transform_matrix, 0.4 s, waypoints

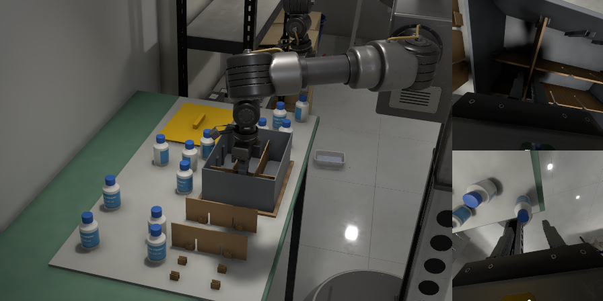R 373 -261 987, -21 0 -98, -1 -100 0, 59. L 458 242 913, 1 0 -100, 2 -100 0, 17. Base. Camera 140 1561 1824, 23 -82 -52, -96 -28 2
right matrix: 0.978 -0.010 -0.210 0.373 -0.009 -1.000 0.002 -0.261 -0.210 0.000 -0.978 0.987; gripper: 0.059
left matrix: 1.000 0.022 0.006 0.458 0.022 -1.000 -0.002 0.242 0.006 0.002 -1.000 0.913; gripper: 0.017
base: 0.000 0.000 0.000

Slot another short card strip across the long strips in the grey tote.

left matrix: 1.000 0.022 0.006 0.457 0.022 -1.000 -0.002 0.244 0.006 0.002 -1.000 0.949
